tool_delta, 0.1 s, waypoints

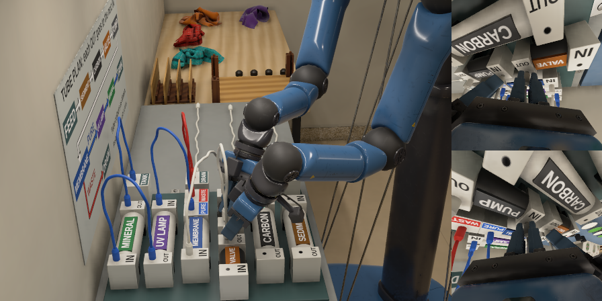R -13 747 1096, -34 86 -37, 73 0 -68, 13. L -8 746 1016, -44 87 24, -48 0 -88, 13. Base. Camera 848, -1 48 88, 100 3 0

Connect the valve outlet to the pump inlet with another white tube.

R505498511495503490488 L506502508507503510487 B500500500
